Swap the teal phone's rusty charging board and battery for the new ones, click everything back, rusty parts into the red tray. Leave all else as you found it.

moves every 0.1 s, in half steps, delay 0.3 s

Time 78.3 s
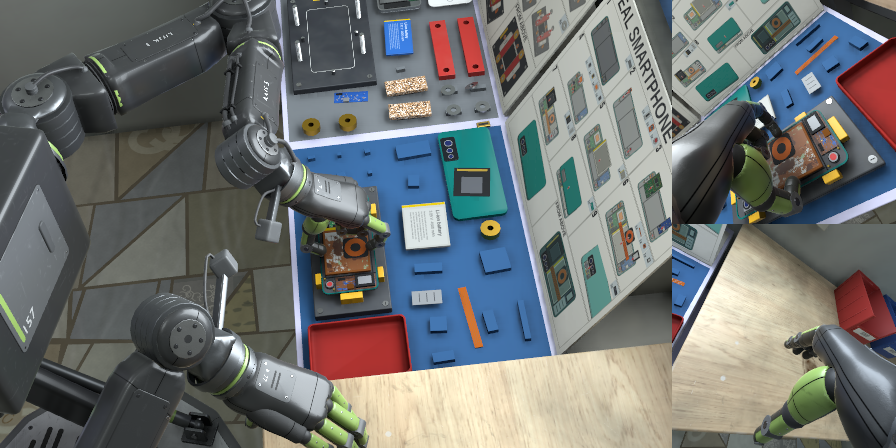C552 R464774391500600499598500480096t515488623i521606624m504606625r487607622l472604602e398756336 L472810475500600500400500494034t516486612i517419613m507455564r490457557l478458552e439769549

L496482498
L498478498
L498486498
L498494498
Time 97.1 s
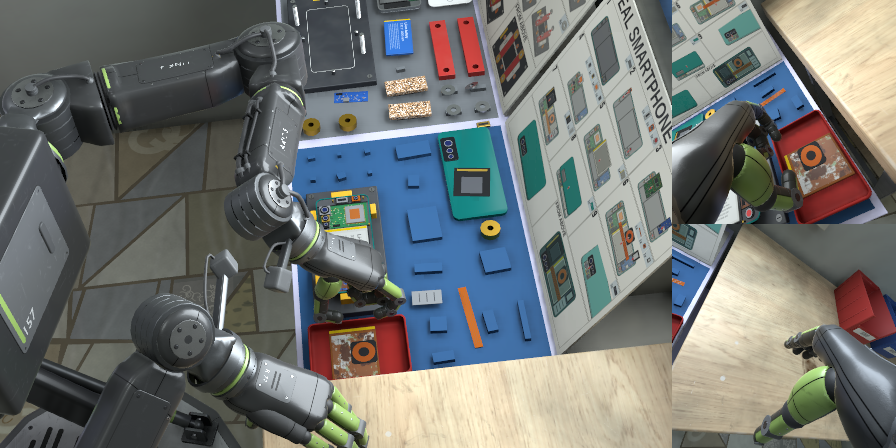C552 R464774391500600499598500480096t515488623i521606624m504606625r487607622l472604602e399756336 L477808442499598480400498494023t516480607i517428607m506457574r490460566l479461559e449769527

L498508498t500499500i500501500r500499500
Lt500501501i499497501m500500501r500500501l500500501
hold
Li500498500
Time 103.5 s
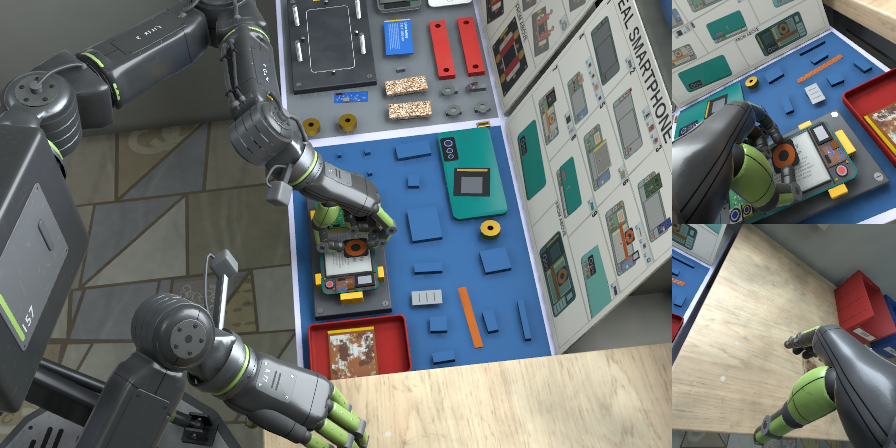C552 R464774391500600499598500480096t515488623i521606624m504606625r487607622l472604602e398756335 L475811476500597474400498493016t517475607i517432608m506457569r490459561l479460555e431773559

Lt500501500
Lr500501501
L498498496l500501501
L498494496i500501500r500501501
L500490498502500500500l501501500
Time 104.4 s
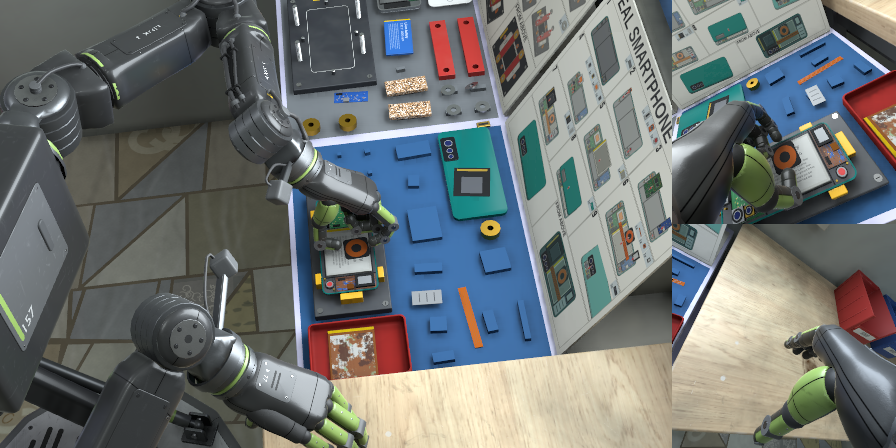C552 R464774391500600499598500480096t515488623i521606624m504606625r487607622l472604602e398756335 L475810476500597475400498493021t517478606i517428607m506457574r490460566l478461560e431772559

L514498497522500495500
hold
hold
hold
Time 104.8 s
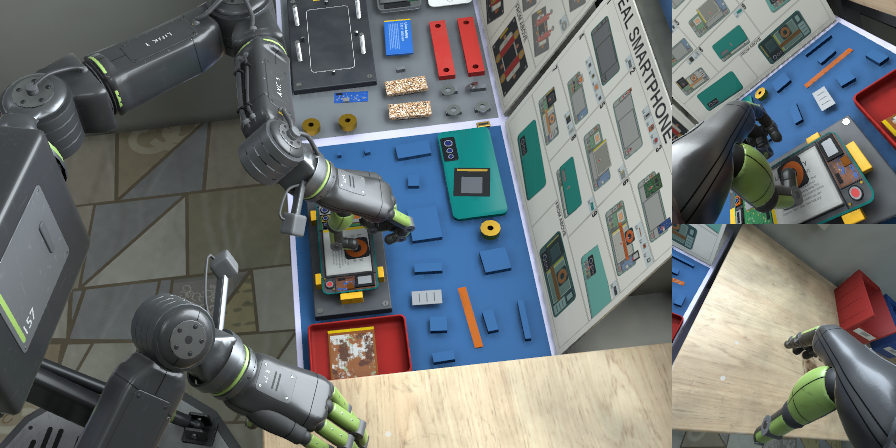C552 R464774391500600499598500480096t515488623i521606624m504606625r487607622l472604602e398756336 L482810476504600499400504494021t516478606i517428607m506457574r490460566l479461560e438769550

L498504498
L498510498
L496510498
L496510498
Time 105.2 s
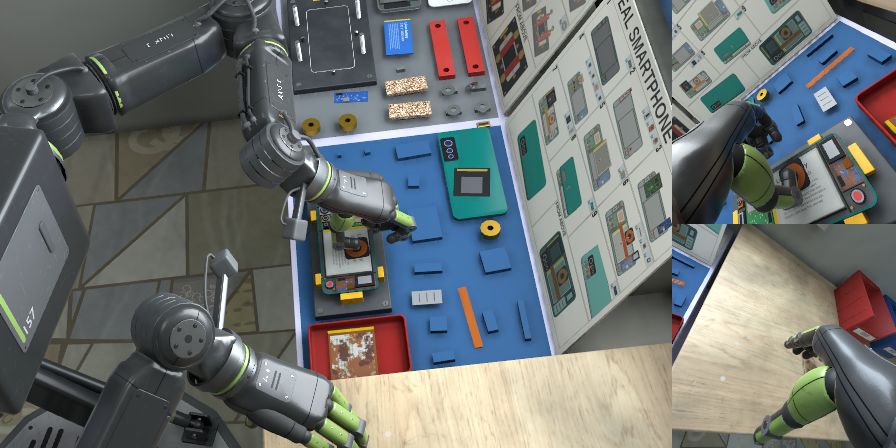C552 R464774391500600499598500480096t515488623i521606624m504606625r487607622l472604602e399756336 L482810477505600500400505494021t516478606i517428607m506457574r490460566l479461560e439769549

L498508498
L498510500
L498512500
L498514500
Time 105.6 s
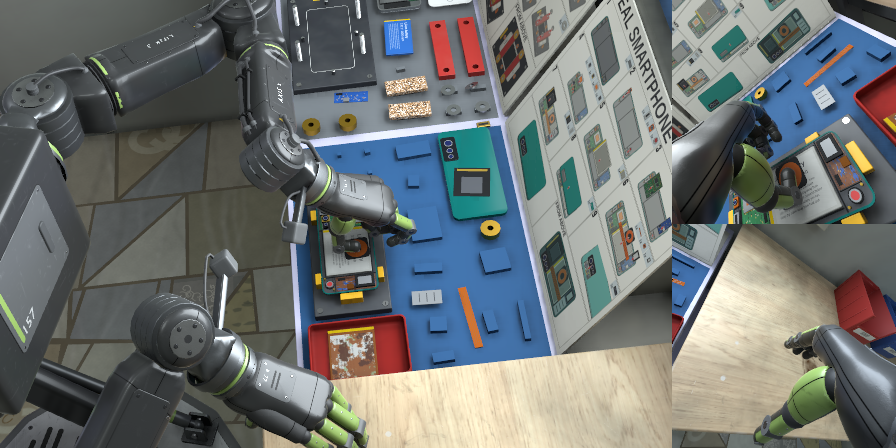C552 R464774391500600499598500480096t515488623i521606624m504606625r487607622l472604602e399756336 L482812476505600500400505494021t516478606i517428607m506457574r490460566l479461560e439770549

hold
Lt501501502
hold
hold
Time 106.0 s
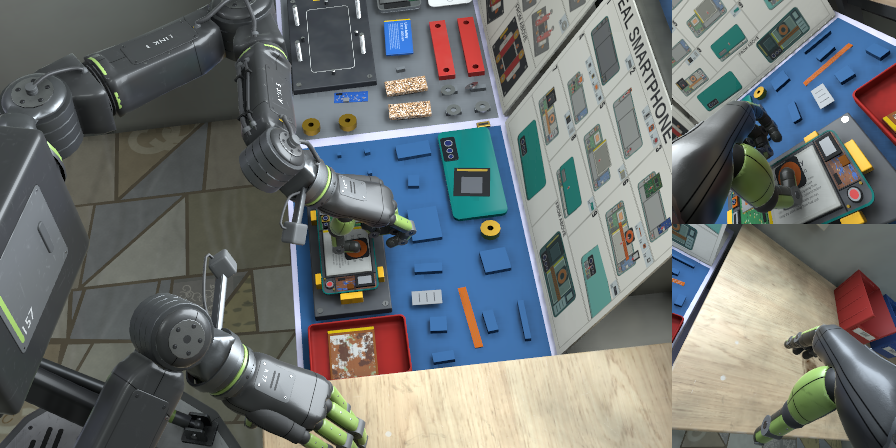C552 R464774391500600499598500480096t515488623i521606624m504606625r487607622l472604602e399756336 L482812476505600500400505494021t516478605i517428607m506457574r490460566l479461560e439770549

L498500498t501499501
L498486498t500498501i500503500m500500499r500500499l500500499
L498476498t500497500i500504499m500500497r500500497l500500497
L496474494t500496499i500504499
L493482480500500500500t500498500i500502500m500500501r500500502l500500501
L488492466500500502500t500500501r500500502
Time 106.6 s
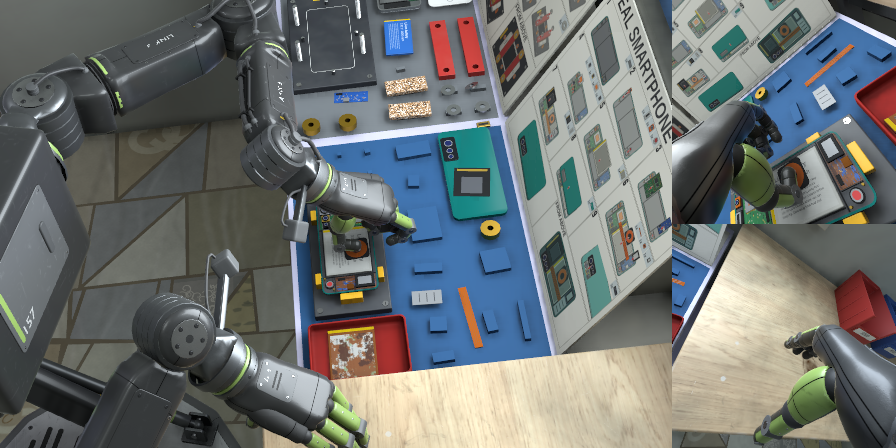C552 R464774392499600499598500480096t515488623i521606624m504606625r487607622l472604602e399756336 L482810477504600500400504493019t517477606i517430607m506456574r490460565l479461559e439770549

L484500455500500506500t500500501i500500501r500500502
L484504451500500506500t500499500i500502500e519496467
L486508461500500504500t500499500i500500501m500500501
L491512474498500504500
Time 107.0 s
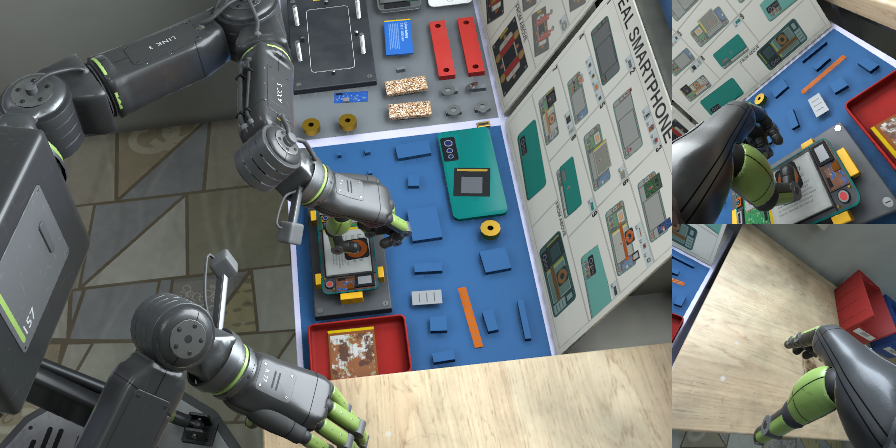C552 R464774391500600499598500480096t515488623i521606624m504606625r487607622l472604602e398756336 L481807473504600500400504493015t517474606i517433607m506457573r490460565l479461559e441768545

L495508486i500499500
hold
L496500498
hold
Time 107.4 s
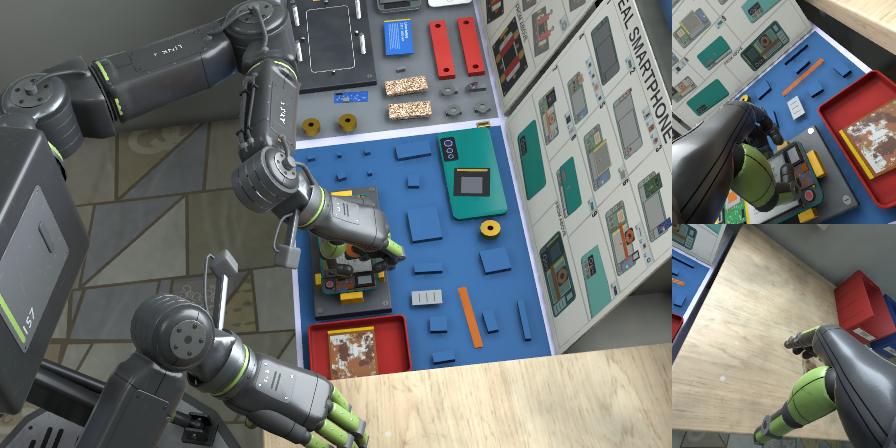C552 R464774391500600499598500480096t515488623i521606624m504606625r487607622l472604602e399756336 L478809465499600500400499493014t517473607i517433608m506457574r490460566l478461559e445768538

hold
L500508498
L500514498
L498516498
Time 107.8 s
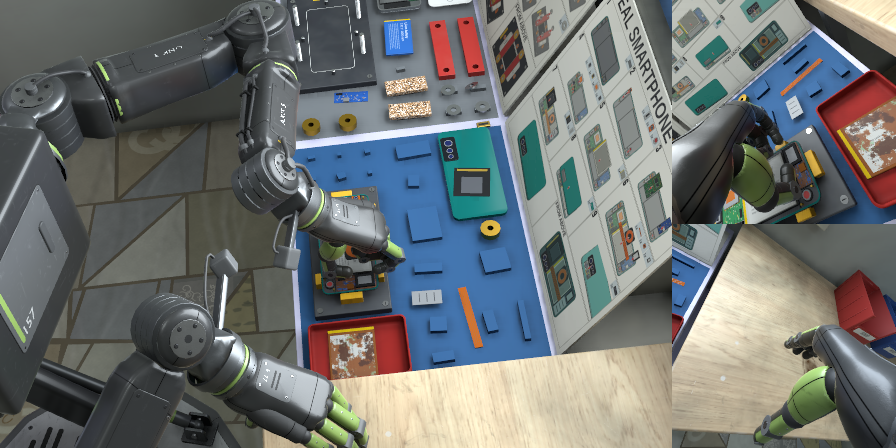C552 R464774391500600499598500480096t515488623i521606624m504606625r487607622l472604602e399756336 L478809464499600499400499493014t517473607i517433608m506457574r490460566l478461559e445768538

L498514500
hold
L498502498
hold
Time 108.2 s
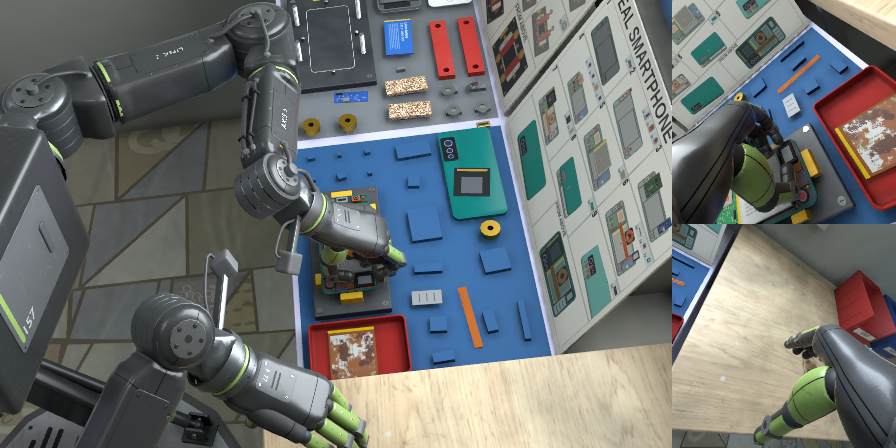C552 R464774391500600499598500480096t515488623i521606624m504606625r487607622l472604602e399756336 L478812464499600499400499494014t517473607i517433608m506457574r490460566l478461559e445770538

hold
Lt500495500i500504501
Lt501495500
Li501505501
Lt500499499i500502499
Lt501497498i501504498m500500498r500499499l500500499
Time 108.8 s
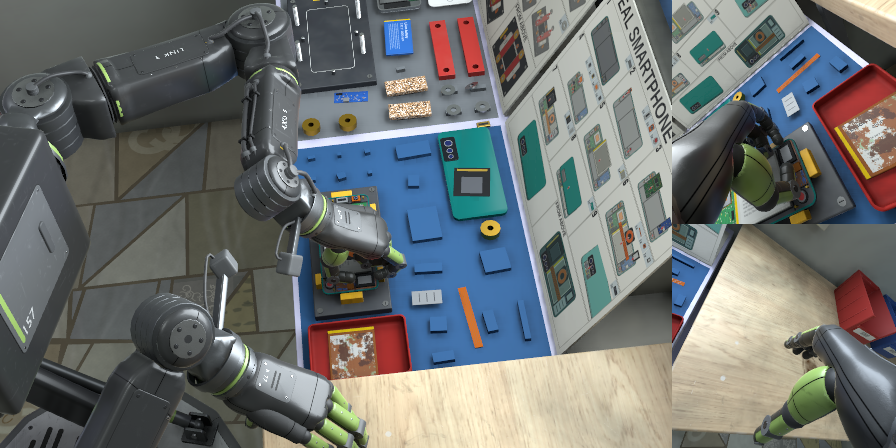C552 R464774391500600499598500480096t515488623i521606624m504606625r487607622l472604602e399756336 L478813464500600499400499493011t517472607i517434608m506457574r490460566l478461559e445770538

Lm500500497r500499498l500500498
L498500498t501495498i501504498m500500497r500500497
Lm500500497r500500497l501499498
Li500505498
Lt500494498m500500498r500499498l500499498
hold
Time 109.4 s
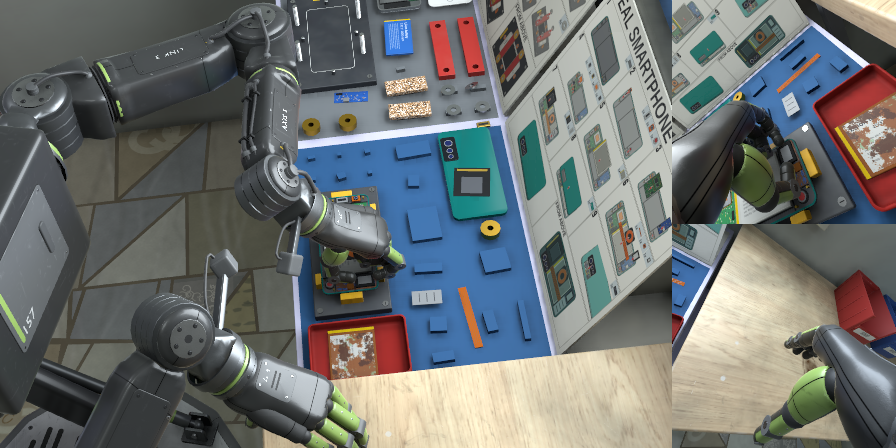C552 R464774391500600499598500480096t515488623i521606624m504606625r487607622l472604602e399756336 L478813465499600499400499493011t517472607i518435608m506456572r490459564l478461558e445770538

Lt501493497i501507497m500500498r500499498l500500498
L498498498
Lt501492497i501508497m500499498r500500498
L498496498
L496494498t501490496i502509496m500500498r499499498l500499499
L496492498
L498490498t501489495i502511495m500500498l500499498
L498492498
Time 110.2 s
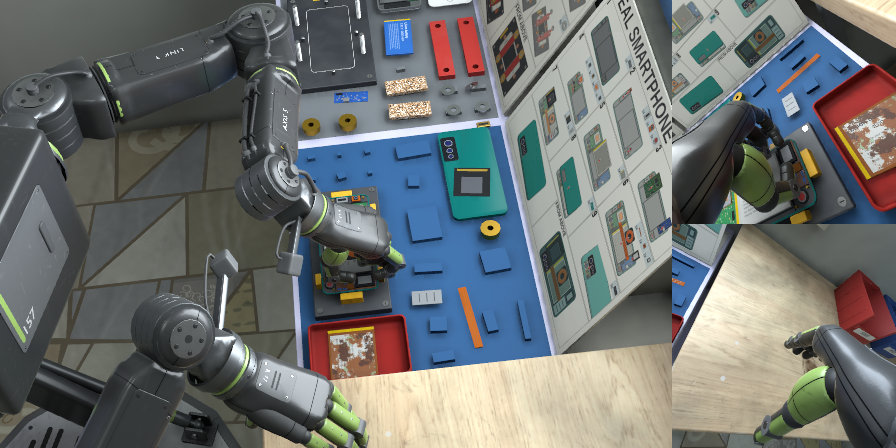C552 R464774391500600499598500480096t515488623i521606624m504606625r487607622l472604602e399756336 L478813464499600499400499494011t517472607i517435608m507456567r490459559l478460554e445770538

L498492498t501488494m500499498r500499498
L498488498
L498484498
L498488498
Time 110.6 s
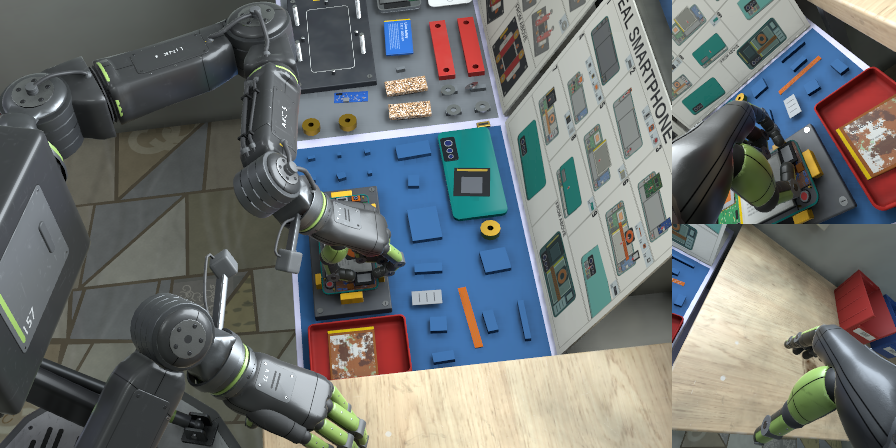C552 R464774391500600499598500480096t515488623i521606624m504606625r487607622l472604602e398756336 L478811464499600499400499493011t517472607i518435608m507456565r489458558l478459552e445769538

hold
hold
L514496503
L535494510
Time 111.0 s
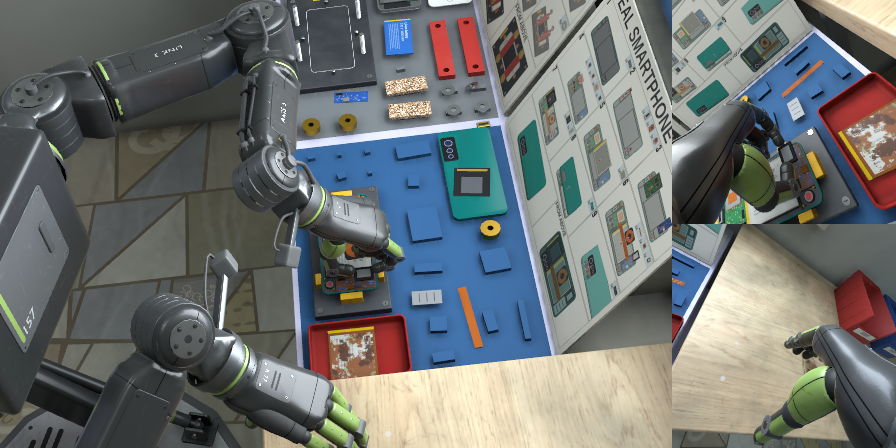C552 R464774391500600499598500480096t515488623i521606624m504606625r487607622l472604602e398756336 L478808464499600499400499494012t517471607i518435608m507455563r490457556l478459552e445768538

L555494520
L569498525500498500500
L571512523e495502512
L561528519500498498500t501488495i502512494m500500499l500500499
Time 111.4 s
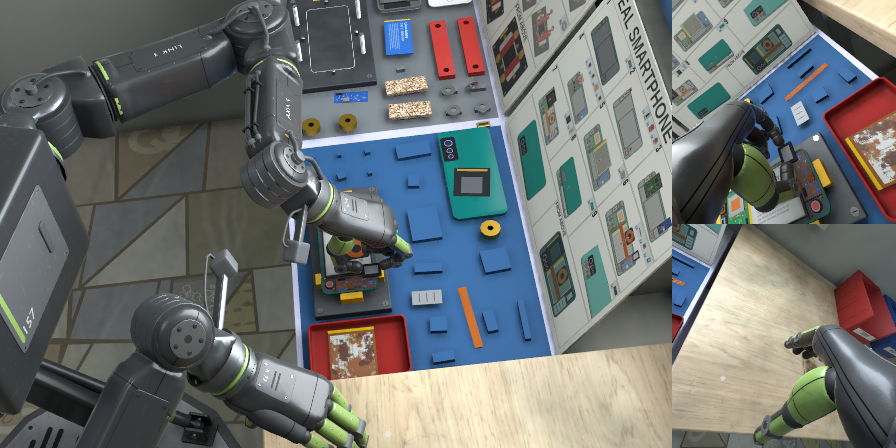C552 R464774391500600499598500480096t515488623i521606624m504606625r487607622l472604602e399756336 L482808466499600499400499494012t517471607i518435608m507455563r490457556l478459552e445768538

L539536514
L516538505
L504528500
L498516498
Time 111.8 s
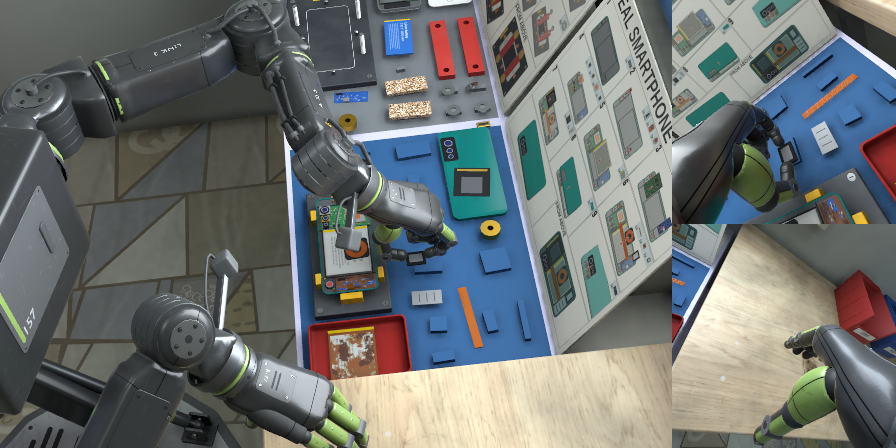C552 R464774391500600499598500480096t515488623i521606624m504606625r487607622l472604602e399756336 L497811471499600500400499492012t517471607i518435608m507455563r490457556l478458551e444769539

L498506498
hold
L498500498
hold
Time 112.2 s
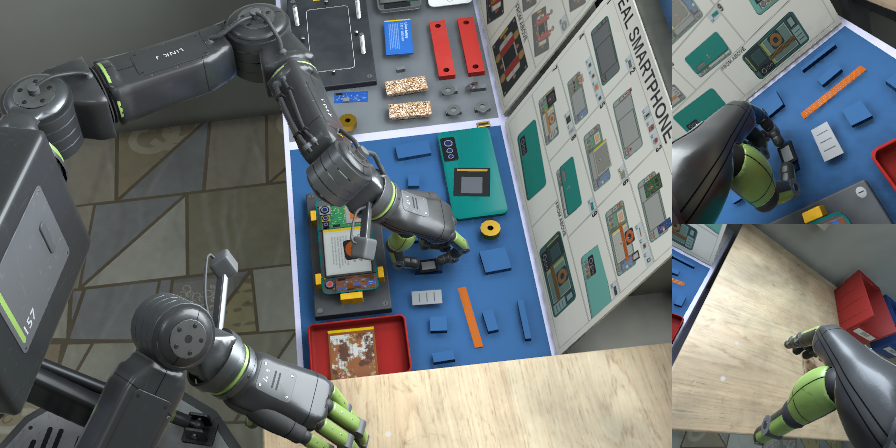C552 R464774391500600499598500480096t515488623i521606624m504606625r487607622l472604602e399756336 L500817472499600500400499492012t517472607i517435608m507455562r490457556l478459551e444772540

Lt501491496i502509496
Lt500497499i500503499
L498498498t500501500i500499500
Lt500503500i500497500
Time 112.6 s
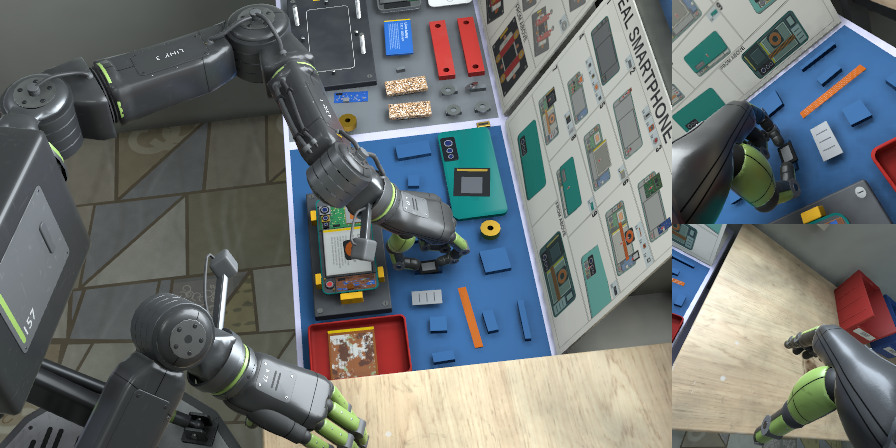C552 R464774391500600499598500480096t515488623i521606624m504606625r487607622l472604602e399756336 L500817472500600499400500492012t517472607i517435608m507455562r490457556l478459551e444772540

Li500497500
Lm500501504r500501502l500501501
Lm500501506r500502506l501502505
Lm500500506r500501504l501501504
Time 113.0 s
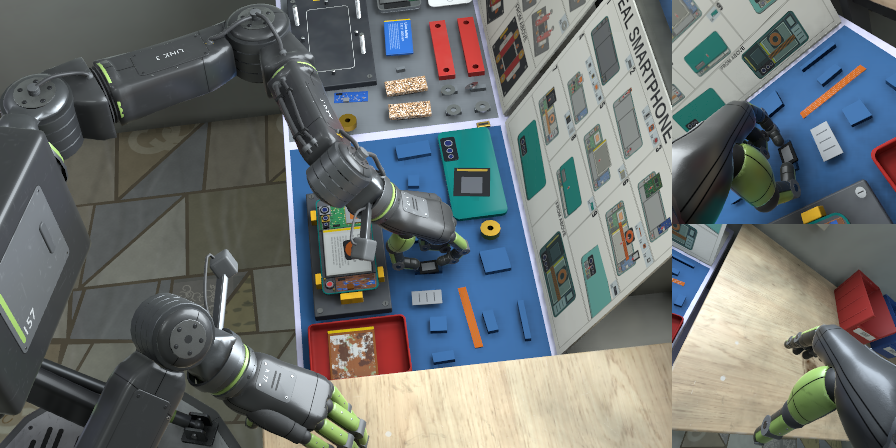C552 R464774391500600499598500480096t515488623i521606624m504606625r487607622l472604602e399756336 L500817472500600499400499492013t517473607i518434608m507455562r490457556l478459551e444772540

L498496498t500500499m500500506r500503504l501501506
L498494498m500500505r500502504
L498492498m500501504l501501504
L496488498
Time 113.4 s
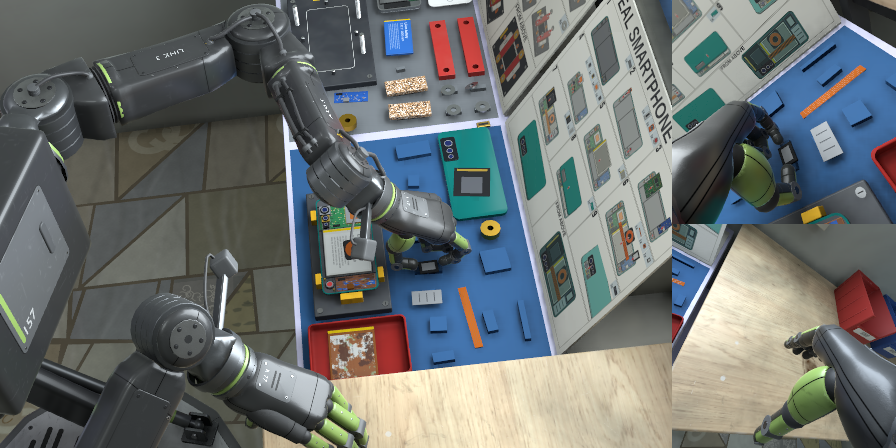C552 R464774391500600499598500480096t515488623i521606624m504606625r487607622l472604602e399756336 L500817472500600499400500492015t517474607i517432608m507456568r490458560l478460555e444772540

L496484500r500499502l500500501
L498488500
hold
hold
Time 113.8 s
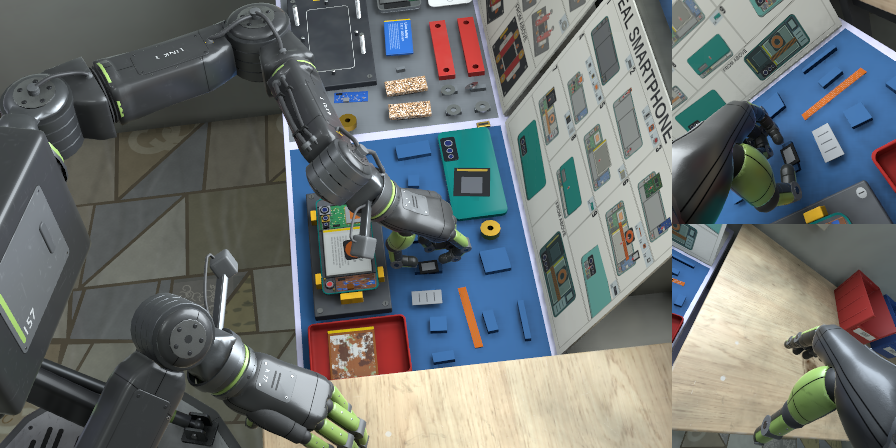C552 R464774391500600499598500480096t515488623i521606624m504606625r487607622l472604602e399756336 L500815472500600499400500492015t517474606i517432608m507457574r490461564l479461559e444771540

L488480495502498500500t500495500i500506499
L473460489
L445464476500496500500i500505500
L418480468i500503500e502490498
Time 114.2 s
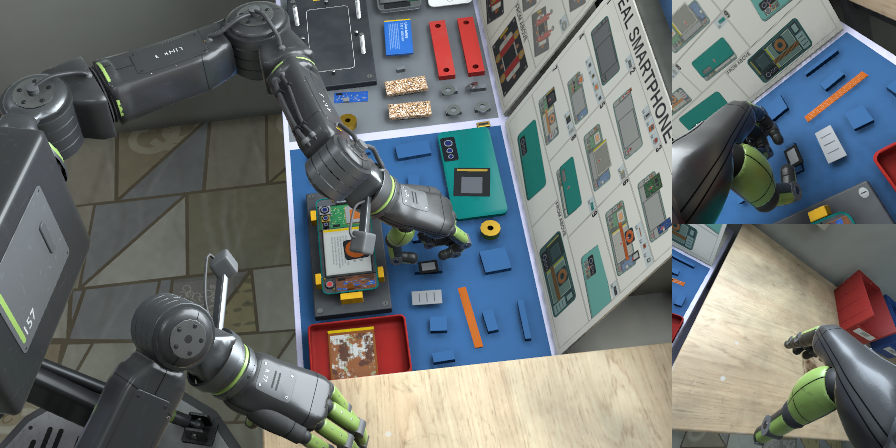C552 R464774391500600499598500480096t515488623i521606624m504606625r487607622l472604602e399756336 L500814472500600499400500492015t517474606i517432608m507457574r490460566l478461560e444771540

L408496464500496500500t500499500e504494494
L412506466500496500500t500498500
L431512471500496502500t500501500i500502500
L453514480t501497498i501505498m500500499r500500499l501500498
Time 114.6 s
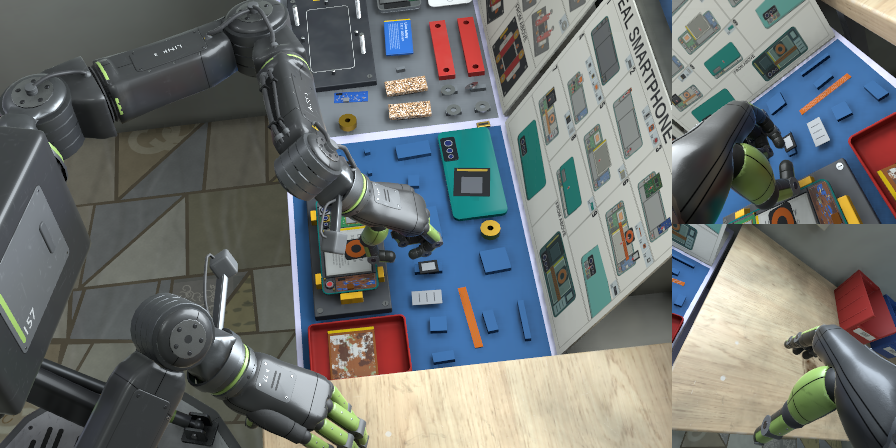C552 R464774391500600499598500480096t515488623i521606624m504606625r487607622l472604602e398756336 L489807468500600500401500490007t517469606i518438608m507457574r490460566l478461560e445768538

L475510489t500499499i500501499m500500501r501500500l501500500
Lt501495499i501503499m500500499r500500498l500500499
Lt500500501i500497501m500500501r500500501l500500501
hold
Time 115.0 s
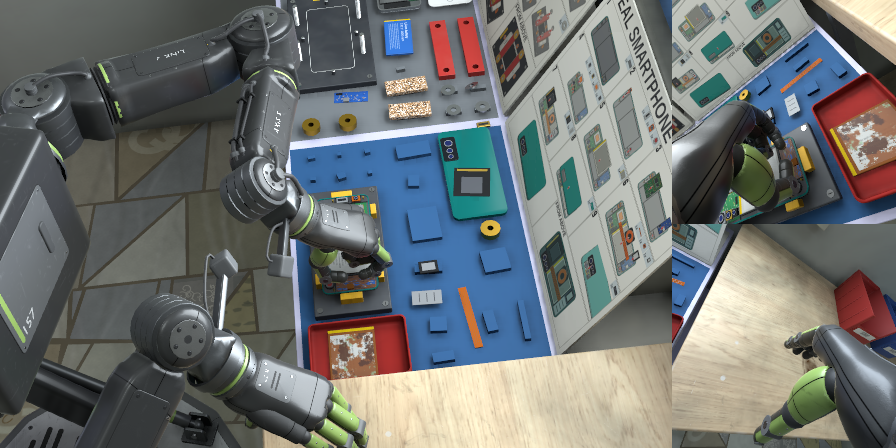C552 R464774391500600499598500480096t515488623i521606624m504606625r487607622l472604602e399756336 L474809462500600499401500487004t518468606i518441607m507457573r490460566l479461559e447768534

L498500498
L498508498
L498516498
L498516498
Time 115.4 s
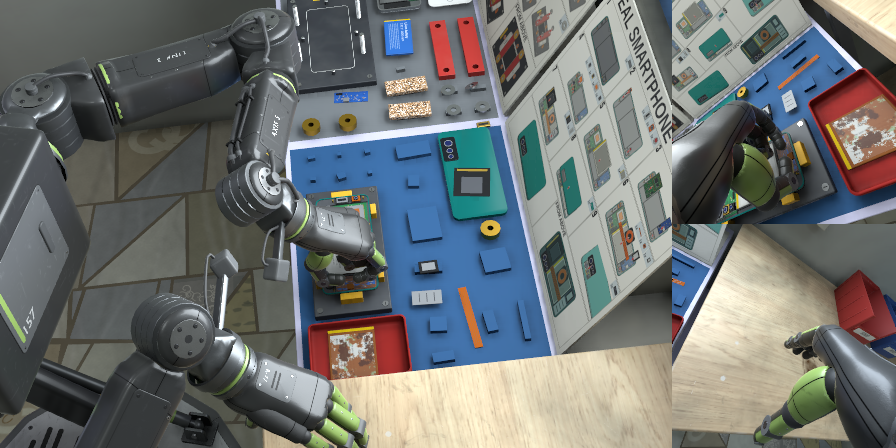C552 R464774391499600499598500480096t515488623i521606624m504606625r487607622l472604602e399756336 L473810462499600499401499487002t518466606i519440607m507457574r490460566l479461559e447769534

L498512498
L498508500
Lt500500501
hold
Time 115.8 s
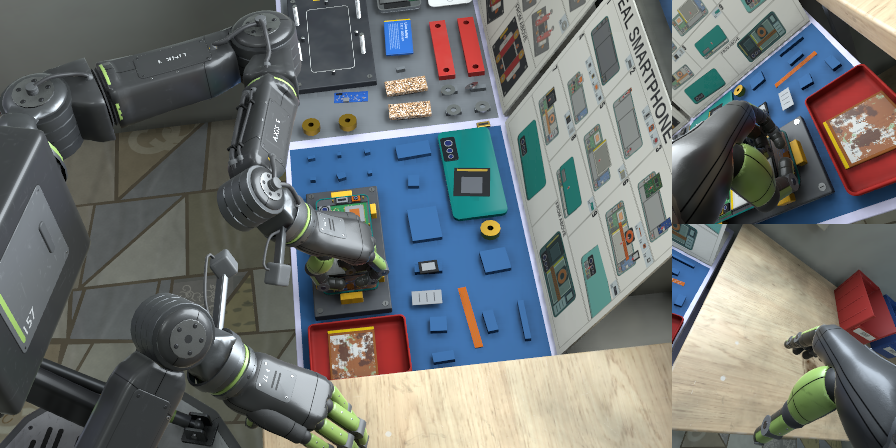C552 R464774391500600499598500480096t515488623i521606624m504606625r487607622l472604602e399756336 L473812462499600499401499487003t518466606i519439607m507457574r490460566l479461560e447770534

hold
Lt500496501i500504501
hold
Li500505500
Lt500501500i501505500
